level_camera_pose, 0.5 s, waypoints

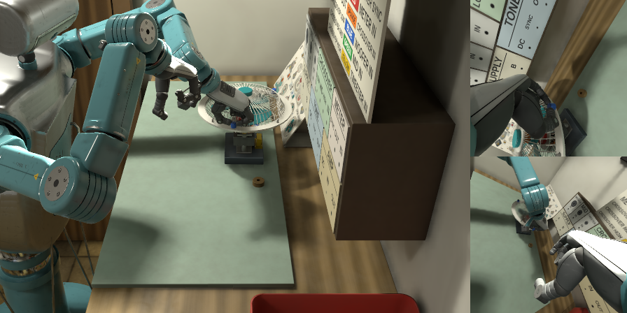R -109 527 980, 0 100 0, 71 0 71, 40, tips 15 9 115, 15 84 117, 6 44 74. L 4 690 1211, 3 94 34, -100 1 9, 2, tips 18 -34 106, 19 -58 108, 6 -44 63. Base. Camera 1671, 0 54 84, 100 -1 0
R473632495500600500571500571040t500500500i500500500m500500500 L501673553503594534400501509002t500500500i500500500m500500500 B500500500

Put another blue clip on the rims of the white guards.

R473632495500600500571500571039m500500501 L493670561514594531410500543001t501497498i500503498
